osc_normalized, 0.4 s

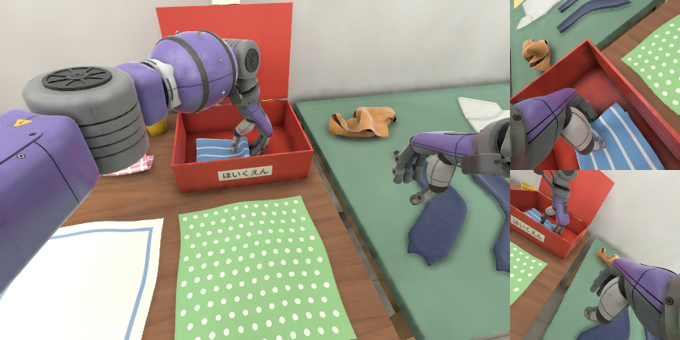R 478 -226 122, 0 0 -100, 98 17 0, 29, tips 15 25 124, 21 69 125, 4 69 125, -13 70 122. L 646 81 30, -11 45 -89, -22 86 46, 30, tips 15 -24 125, 21 -68 127, 4 -70 126, -13 -71 124. Base. Head 6 46. Camera 193 8 432, 69 7 -72, 10 -100 0

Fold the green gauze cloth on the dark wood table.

[0.000, 0.000, 0.000, 0.000, 0.000, 0.000, 0.39, 0.000, 0.000, 0.000, 0.000, 0.000, 0.000, 0.000, 0.000, 0.000, 0.000, 0.000, 0.000, 0.003, -0.017, 0.013, -0.045, -0.006, 0.000, 0.08, 0.000, 0.000, 0.000, 0.001, -0.007, -0.005, -0.004, -0.007, -0.003, 0.006, 0.003, -0.010, 0.000, 0.000, 0.000, 0.000, 0.000]
